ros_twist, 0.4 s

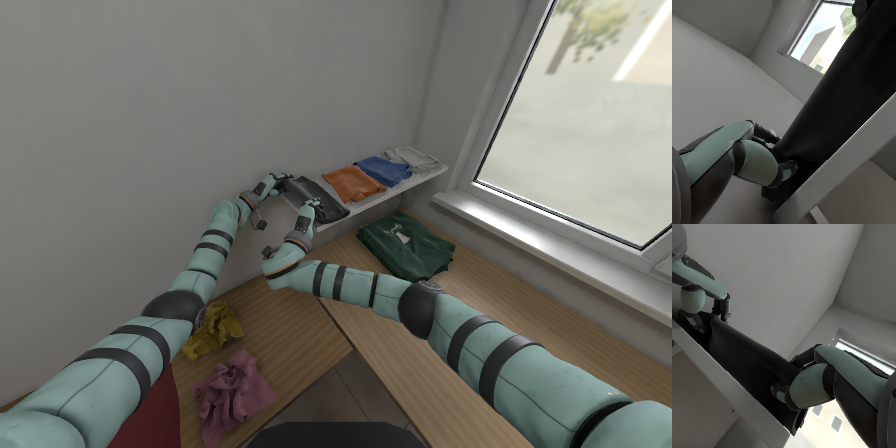R 572 54 1225, 84 -33 -43, 41 -16 90, 7, tips 17 39 102, 17 72 108, 2 45 107. L 710 157 1225, 69 -57 -44, -34 28 -90, 10, tips 16 -38 102, 18 -72 108, 2 -48 108. Base. Head 0 40. Camera 79 2 1598, 76 0 -65, 0 -100 0

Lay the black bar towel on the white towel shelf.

right_twist: {linear: {x: 0.009, y: -0.010, z: -0.008}, angular: {x: -0.05, y: -0.10, z: 0.00}}
right_gripper: {position: 0.001}
right_thumb: {thumb_x: 0.000, thumb_y: 0.000, thumb_z: 0.000}
right_index: {index_x: 0.000, index_y: 0.000, index_z: 0.000}
right_middle: {middle_x: 0.000, middle_y: 0.000, middle_z: 0.000}
left_twist: {linear: {x: 0.009, y: -0.008, z: -0.009}, angular: {x: -0.08, y: -0.07, z: 0.01}}
left_gripper: {position: 0.000}
left_thumb: {thumb_x: 0.000, thumb_y: 0.000, thumb_z: 0.000}
left_index: {index_x: 0.000, index_y: 0.000, index_z: 0.000}
left_middle: {middle_x: 0.000, middle_y: 0.000, middle_z: 0.000}
cmd_vel: {linear: {x: 0.000, y: 0.000}, angular: {z: 0.000}}
head: {pan: 0.00, tilt: 0.00}
